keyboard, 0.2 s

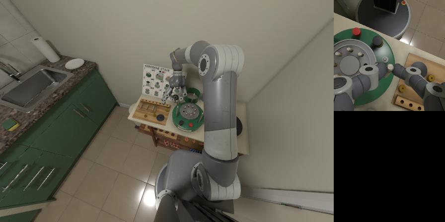R 73 633 502, 2 88 -48, -100 0 -5, 6, tips 0 -16 175, 30 95 176, 0 14 178, -30 100 174. Base. Camera 1709, 0 84 54, 100 0 0

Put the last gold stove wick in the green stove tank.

> d33 r8 w3 k7 j2 x6
